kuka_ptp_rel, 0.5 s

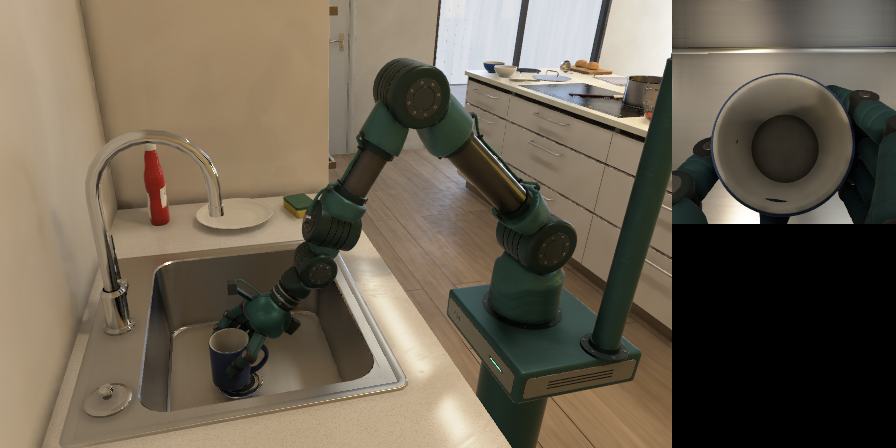R joints -3 40 118 2 -21 92, 684 25 815, 69 1 -73, 2 -100 0, 70, tips 0 -45 147, 35 33 147, 12 42 148, -12 43 148, -35 38 148. Camera 693 867 1484, -23 -88 -42, -97 25 1

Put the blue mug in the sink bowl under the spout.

PTP_REL {A1 -0.01, A2 1.20, A3 -0.06, A4 0.02, A5 -1.14, A6 0.05}
GRIP(54.7)
